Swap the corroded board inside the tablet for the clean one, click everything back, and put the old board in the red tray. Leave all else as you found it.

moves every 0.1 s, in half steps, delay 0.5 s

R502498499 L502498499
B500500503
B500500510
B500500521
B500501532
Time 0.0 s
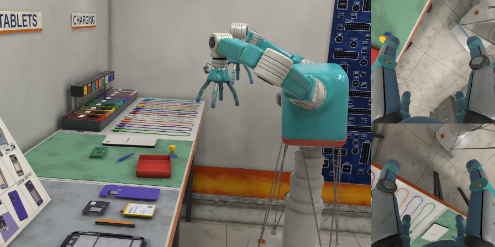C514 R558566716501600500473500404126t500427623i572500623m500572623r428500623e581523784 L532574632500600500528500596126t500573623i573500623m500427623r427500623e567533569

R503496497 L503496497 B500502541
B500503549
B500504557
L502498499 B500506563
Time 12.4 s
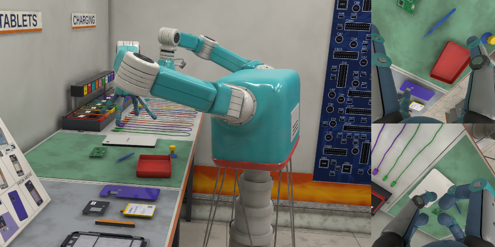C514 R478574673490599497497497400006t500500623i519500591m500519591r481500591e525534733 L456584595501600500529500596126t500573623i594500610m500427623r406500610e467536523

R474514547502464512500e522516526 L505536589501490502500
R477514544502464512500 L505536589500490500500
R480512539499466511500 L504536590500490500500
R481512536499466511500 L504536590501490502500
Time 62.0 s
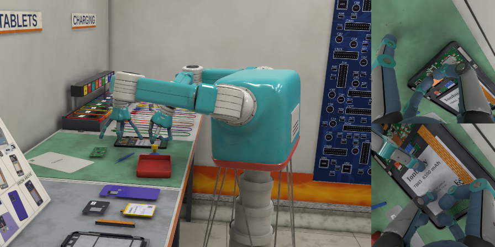C514 R473619645464593501593536496005t500500623i519500591m500519591r481500591e510563715 L441618653500600500505500600004t500509612i576500622m500491611r421500620e457555583

L494490434t500494495m500508494
L491494414t500495496m500507495
L490496404t500496497i501500499m500506496r499500499
L491498401i503500498m500505497r497500498
L491498401t500497498i505500497m500504498r494500497
L489498402i507500497r493500497
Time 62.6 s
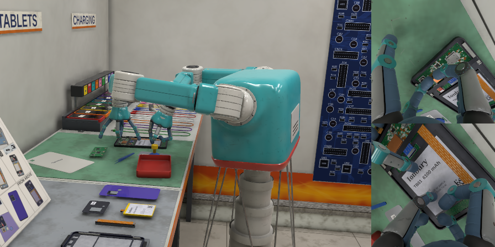C514 R473619645464593501593536496005t500500623i519500591m500519591r481500591e510563715 L440617648500600500505500600004t500509611i576500622m500491611r424500622e455553574

Rt500496502 L489500402i507500496r493500497e515488410
L491500401t500498498i506500497m500503497r494500497e522484416
L491498401i504500497r496500497
L491500401i504500497r497500498
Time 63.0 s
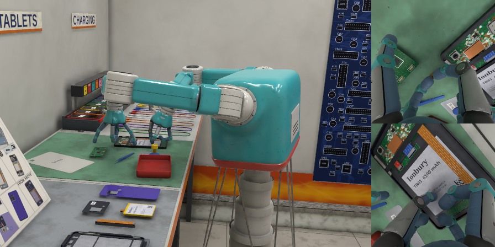C514 R473619645464593501593536496005t500500623i519500591m500519591r481500591e510563715 L438617627500600500505500600004t500509611i577500621m500491612r423500621e454551553

L489500402t500498499i503500498m500503498r497500498
Rt500497502 L489502402i503500498r497500498
L491508414
L494518439
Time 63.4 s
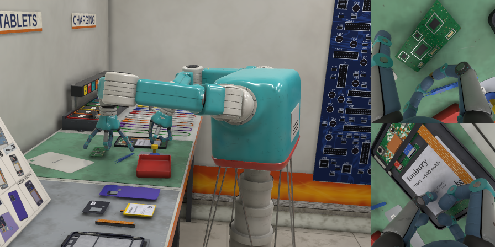C514 R473619645464593501593536496006t500500623i519500591m500519591r481500591e510563715 L436616605500600500505500600004t500508611i584500617m500491612r415500617e458549534

L495522466i501500499r499500499
Rt500498502 L497520486
L499514498
L499508503
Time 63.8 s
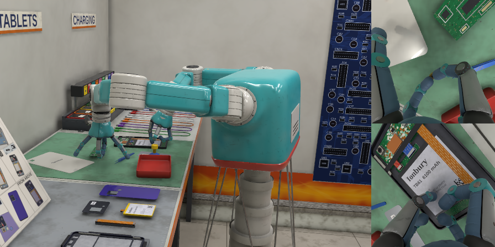C514 R474619645464593501593536496006t500500623i519500591m500519591r481500591e510563715 L434617583500600501505499600004t500508611i588500615m500491611r412500615e466548518

Rt500498501 L499506503t500499499m500502499
L500506500t500500499m500501500
L500506500t500502500m500498500
Lt500503500m500497500
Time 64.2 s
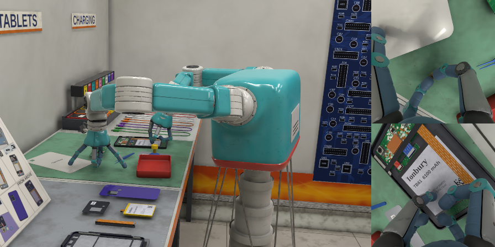C514 R473619645464593501593536496006t500500623i519500591m500519591r481500591e510563715 L433622577500600500505500600004t500508611i589500614m500491611r411500614e468549515

Lt500504500i499500501m500495500
hold
Lt500502500r501500501
Lm500499500
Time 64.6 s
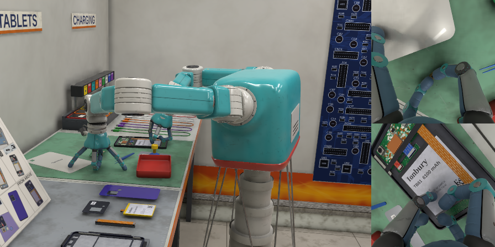C514 R473619645464593501593536496006t500500623i519500591m500519591r481500591e510563715 L433623577500600500505500600004t500509611i590500613m500491611r411500614e468550515

Li498500502
Li497500502
hold
Li499500501
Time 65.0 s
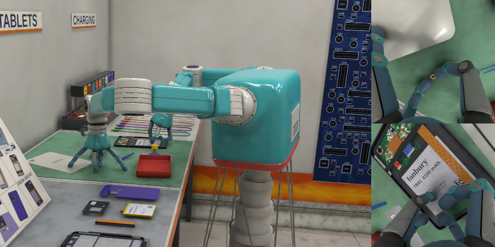C514 R473620645464593501593536496006t500500623i519500591m500519591r481500591e510563715 L433623577500600500505500600013t500513611i590500613m500487611r410500614e468550515

Rt500499502 L500494500i497500501r502500501
L500482500i497500502
L500472513t500501500r501500500
L502470537i504500497r496500497
L504478562i506500496r494500496e475492543
L508488584i507500495r493500495
Rt500497501 L510496596i505500496r495500496
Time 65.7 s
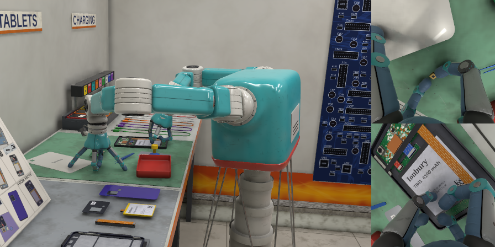C514 R473619645464593501593536496005t500501623i519500591m500519591r481500591e510563715 L433622577500600500505500600013t500513611i588500614m500486611r412500615e468549515

L511498600i504500497r497500497
L511498600r498500498
L511498598
L509498599
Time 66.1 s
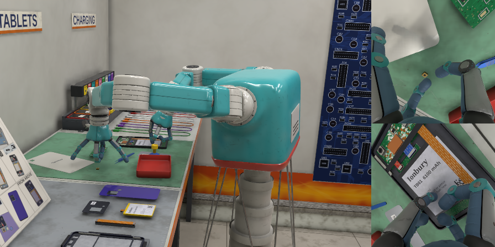C514 R473619645464593501593536496005t500501623i519500591m500519591r481500591e510563715 L434617587500600500505500600014t500514611i591500613m500486611r408500612e463548524

Rt500497502 L511500598
L511500600
L511498598e497500594
L509500586e502504584
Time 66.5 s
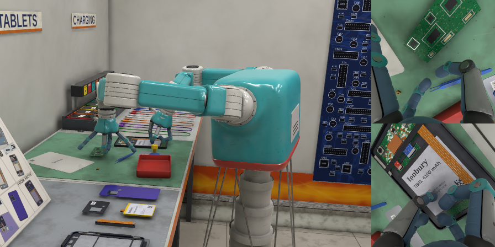C514 R473619645464593501593536496005t500500623i519500591m500519591r481500591e510563715 L437617609500600500505500600014t500514611i596500609m500486611r405500609e456550542

L508502567e504508566
L506506540
hold
hold
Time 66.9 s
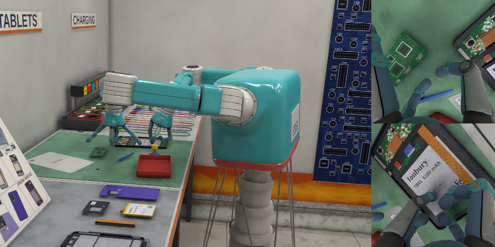C514 R473620645464593501593536496006t500500623i519500591m500519591r481500591e510563715 L440617630500600500505500600014t500514611i596500609m500486611r404500609e454552562

hold
L500498500
L498502501
L499510503
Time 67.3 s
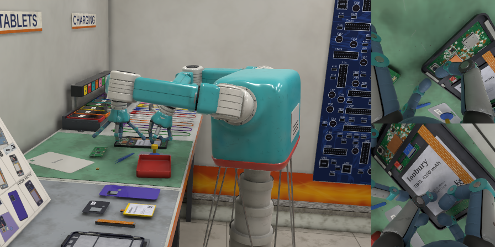C514 R473620645464593501593536496006t500500623i519500591m500519591r481500591e510563715 L441618643500600500505500600014t500514611i596500609m500486611r404500609e454553572

L499516503
L498514501
L499512498
L500508500
L500504500
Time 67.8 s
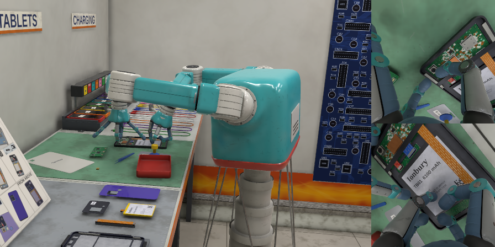C514 R473620645464593501593536496006t500500623i519500591m500519591r481500591e510563715 L441618643500600500505500600014t500514611i596500609m500486611r404500609e454554572

hold
Lt500496500m500504500
Lt500495500m500505500
Lt500495500
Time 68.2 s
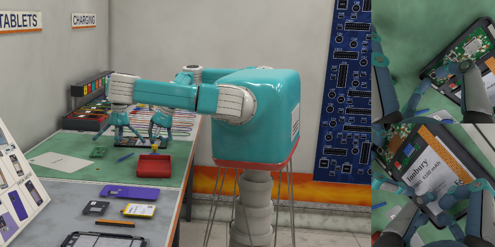C514 R473620645464593501593536496006t500500623i519500591m500519591r481500591e510563715 L441622643500600500505500600014t500514611i596500609m500486611r404500609e454555572

Lt500495500m500505500
Rt500498502 Lt500498499m500503498
Lt500494495i498500502m500510493r502500502
Lt500490491i495500504m500516487r504500503
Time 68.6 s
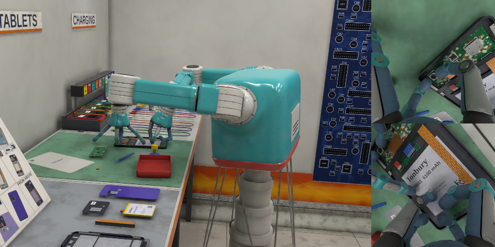C514 R473620645464593501593536496006t500500623i519500591m500519591r481500591e510563715 L441622643500600500505500600009t500511611i596500609m500489611r404500609e454555572

Lt500489490i493500505m500517485r505500504
Rt500497502 Lt500488490i494500505m500518485r505500504
Li495500504r505500504
Li494500504r505500504
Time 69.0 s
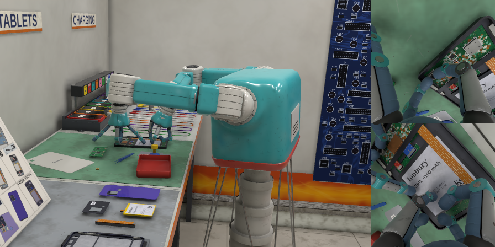C514 R473619645464593501593536496005t500501623i519500591m500519591r481500591e510563715 L441622643500600500505500600007t500510612i596500609m500490612r404500609e454555572

Lr506500504
Li495500503
Li494500503
L498500501500500500500i494500503r506500504
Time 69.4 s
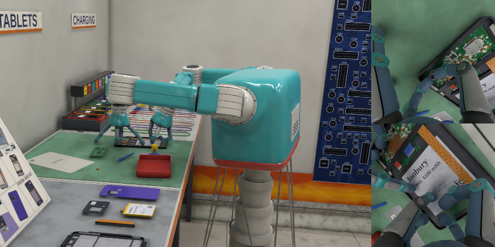C514 R473619645464593501593536496005t500501623i519500591m500519591r481500591e510563715 L441622643500600500505500600007t500510612i590500614m500490612r409500613e454555572

Rt500496502
Li495500503
L500496500
L500490500
L500484500
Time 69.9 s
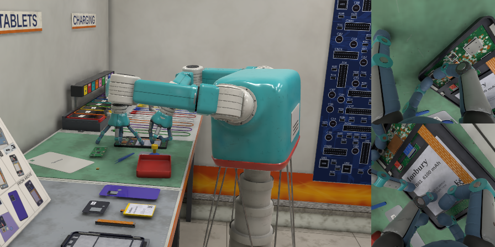C514 R473619645464593501593536496005t500501623i519500591m500519591r481500591e510563715 L441622643501600500505500600007t500510612i582500619m500490612r411500614e454555572

L498478501i499500500r506500503
Lr506500503
L500494500
Rt500497502 Li499500500r505500502
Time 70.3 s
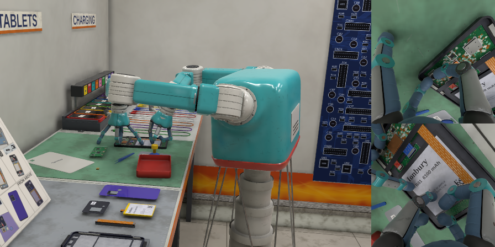C514 R473619645464593501593536496006t500500623i519500591m500519591r481500591e510563715 L441621643501600500505500600007t500510612i578500621m500490612r414500616e454555572

hold
L497498499500498500500t500489492m500516487r503500502
Rt500498502 L484494491500486500500t500492494m500513490
L470490481500474500500t500493495m500511492r502500501
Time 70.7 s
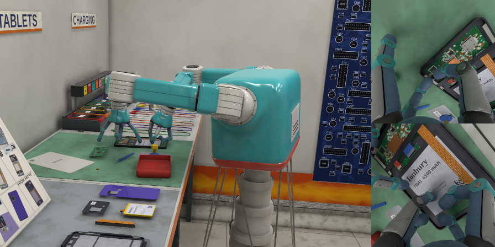C514 R473620645464593501593536496006t500500623i519500591m500519591r481500591e510563715 L441618643500600500505500600007t500510612i576500621m500490612r421500620e454553572

L457490473500468500500t500495496m500509494
L446494466500466500500m500508495r501500500
L441498465500466500500t500496497i502500499m500507496r497500499
L441498463500468500500i505500498m500506496r495500498
Rt500497502 L443498463500468500500t500497498i507500497m500505496r493500497
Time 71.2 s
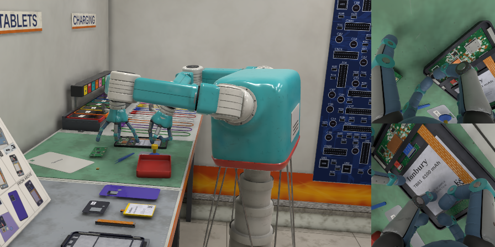C514 R473619645464593501593536496005t500500623i519500591m500519591r481500591e510563715 L438617641500600500495500600007t500510612i575500622m500490612r424500622e454553570

L443500465500468500500i507500496r493500497
L443500465500468500500i506500497r494500496
L443500465500468500500i505500497m500504497r495500497
L443504465498468501500i505500497r496500497
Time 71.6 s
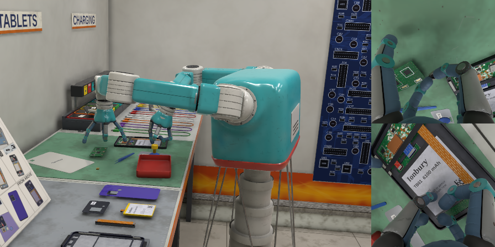C514 R473619645464593501593536496005t500501623i519500591m500519591r481500591e510563715 L426616634500600500470500595007t500510612i577500621m500490612r423500621e454553567

L447508468498468501500
L459514474500468500500i503500498r497500498
L473518484500470500500t500498498
Rt500496502 L487518492500482500500r498500499
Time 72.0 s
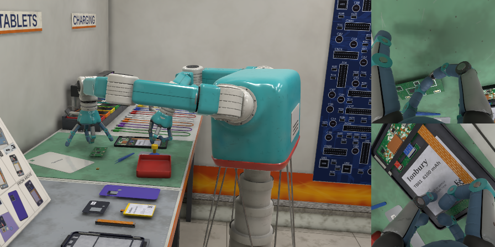C514 R473619645464593501593536496005t500501623i519500591m500519591r481500591e510563715 L413616626501600501447500585007t500510612i585500617m500490612r416500618e454555566

L496516499i501500499m500504498
L500512500i501500499r499500499
L500508500m500503499
L500506500t500499499m500501499
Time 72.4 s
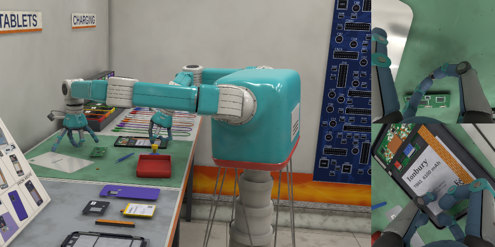C514 R473619645464593501593536496005t500501623i519500591m500519591r481500591e510563715 L404620620501600500428500569007t500510612i588500615m500490612r412500615e454558568

L500506500t500501500i499500501m500499499
L500506500t500503500m500498499
Lt500504500i499500501m500496500r500500501
Rt500498502 Lt500505500m500495500
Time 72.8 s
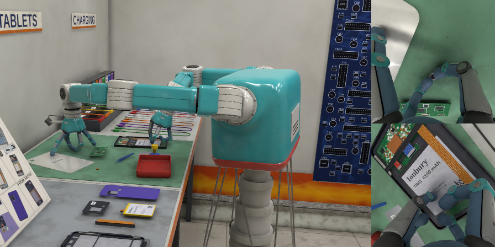C514 R473619645464593501593536496006t500500623i519500591m500519591r481500591e510563715 L403622620501600500426500568007t500510612i589500614m500490612r411500614e454559569

Lt500503500
Li498500502m500498500r501500500
Li497500502r500500499
Lr499500499
